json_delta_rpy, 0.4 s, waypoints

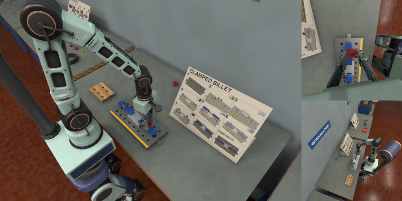R 282 -126 136, 0 -1 -100, -97 -25 1, 32. Base. Camera -43 -572 869, 43 54 -73, 73 -68 -7

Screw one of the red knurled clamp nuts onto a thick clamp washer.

{"arm": {"position": {"x": 15.3, "y": 25.1, "z": -7.6}, "rotation": {"roll": 0.6, "pitch": -0.3, "yaw": 7.8}, "grip": 0.00}, "base": {"forward": -0.1, "left": 0.4, "turn_left": 0.0}}
